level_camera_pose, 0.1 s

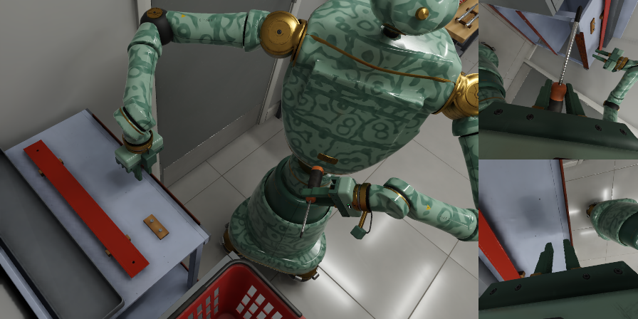R -132 860 538, 2 100 -3, 67 1 74, 21. L 295 802 466, -75 60 29, -59 -80 12, 26. Base. Camera 1838, 12 81 57, 99 -14 0
R467715384502600497567501574021 L574700367425560529441420512026 B500500500

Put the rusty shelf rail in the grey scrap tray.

R465716395501600499569500572021 L574700367425560529441420512000
